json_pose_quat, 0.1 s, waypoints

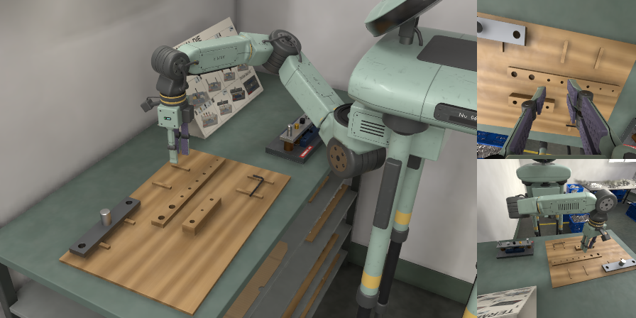R 635 195 997, 0 -1 -100, 25 -97 0, 35. Base. Camera -77 1091 1707, 43 -72 -54, -86 -51 1
{"arm": {"position": [0.635, 0.195, 0.997], "rotation": [0.003, 0.992, 0.126, -0.003], "gripper": 0.035}, "base": [0.000, 0.000, 0.000]}

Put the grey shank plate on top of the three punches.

{"arm": {"position": [0.653, 0.248, 0.998], "rotation": [-0.003, 0.994, 0.105, 0.000]}, "base": [-0.001, 0.000, 0.000]}
